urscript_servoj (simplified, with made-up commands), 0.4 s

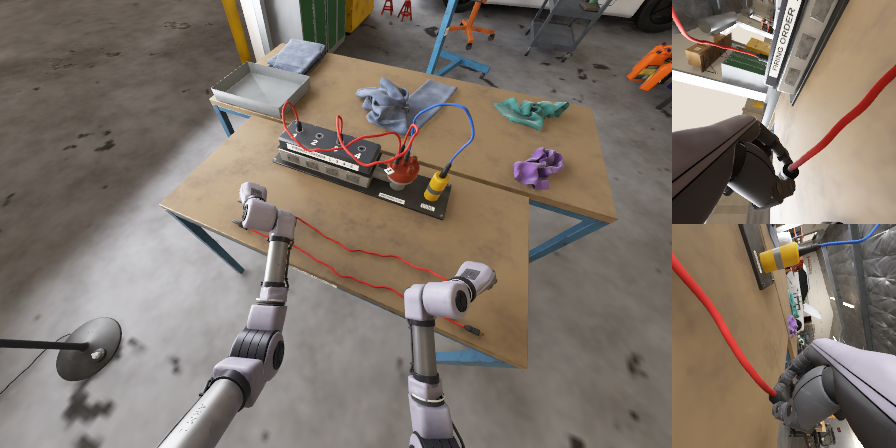R joints -3 -4 111 -58 -75 14, 406 -406 56, -16 -66 -74, 88 -43 20, 2, tips 13 33 124, 21 57 125, 5 44 64, -12 41 57, -27 39 52. L joints 30 -10 72 -42 -53 -4, 682 290 73, 20 59 -78, -98 10 -18, 2, tips 13 -33 123, 21 -58 125, 5 -44 64, -12 -41 57, -27 -39 53. Torso joints 400. Base. Head 0 59. Camera 227 0 697, 51 0 -86, 0 -100 0
right: servoj([-0.0575, -0.0658, 1.9319, -1.0041, -1.3033, 0.2362])
right: rq_move(251)
right: set_thumb([0.013, 0.033, 0.124])
right: set_index([0.021, 0.057, 0.125])
right: set_middle([0.005, 0.044, 0.064])
right: set_ring([-0.012, 0.041, 0.057])
right: set_little([-0.027, 0.039, 0.052])
left: servoj([0.5317, -0.1662, 1.2547, -0.7417, -0.9320, -0.0783])
left: rq_move(249)
left: set_thumb([0.013, -0.033, 0.123])
left: set_index([0.021, -0.058, 0.125])
left: set_middle([0.005, -0.044, 0.064])
left: set_ring([-0.012, -0.041, 0.057])
left: set_little([-0.027, -0.039, 0.053])
set_torso([0.400])
set_base([0.000, 0.000, 0.0000])
set_head([-0.0011, 1.0307])

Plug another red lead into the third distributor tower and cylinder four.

right: servoj([0.0195, -0.1079, 2.1933, -0.9192, -1.3977, 0.0451])
right: rq_move(255)
right: set_thumb([0.019, 0.056, 0.116])
right: set_index([0.019, 0.036, 0.115])
right: set_middle([0.005, 0.045, 0.063])
right: set_ring([-0.012, 0.043, 0.056])
right: set_little([-0.027, 0.040, 0.051])
left: servoj([0.6963, -0.2155, 1.3830, -0.5803, -1.2583, -0.0692])
left: rq_move(255)
left: set_thumb([0.018, -0.052, 0.117])
left: set_index([0.019, -0.038, 0.116])
left: set_middle([0.005, -0.045, 0.063])
left: set_ring([-0.012, -0.042, 0.056])
left: set_little([-0.027, -0.040, 0.051])
set_base([0.000, 0.000, 0.0001])
